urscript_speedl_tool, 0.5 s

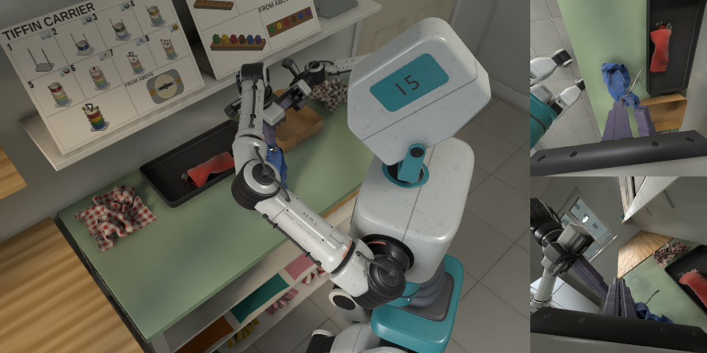R 0 893 1015, -62 17 -77, -41 77 50, 2. L 19 903 969, 16 97 20, -66 -4 75, 0. Base. Camera 1942, 0 74 67, 100 0 0

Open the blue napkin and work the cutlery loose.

speedl(in_tool([0.000, -0.001, 0.001, 0.00, 0.00, 0.00]), a=5) # right
rq_move(255) # right
speedl(in_tool([0.001, 0.001, 0.003, 0.00, 0.00, 0.00]), a=5) # left
rq_move(255) # left
set_base([0.000, 0.000, 0.000])
